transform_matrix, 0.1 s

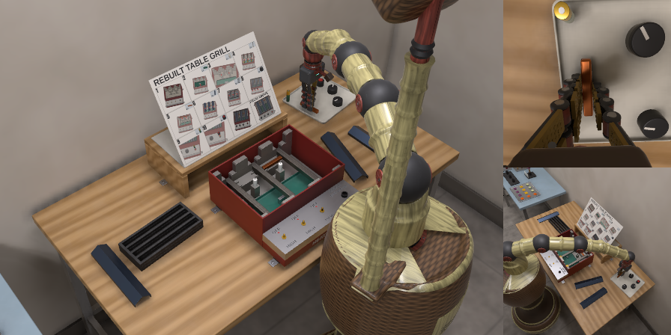R 683 -500 29, 0 0 -100, -1 -100 0, 13. Base. Camera -389 1013 1503, 48 -53 -70, -74 -67 0
matrix: 1.000 -0.008 0.000 0.683 -0.008 -1.000 0.001 -0.500 0.000 -0.001 -1.000 0.029; gripper: 0.013
base: 0.000 0.000 0.000

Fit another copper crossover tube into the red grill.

matrix: 1.000 -0.008 0.002 0.683 -0.008 -1.000 -0.001 -0.500 0.002 0.001 -1.000 0.034; gripper: 0.006
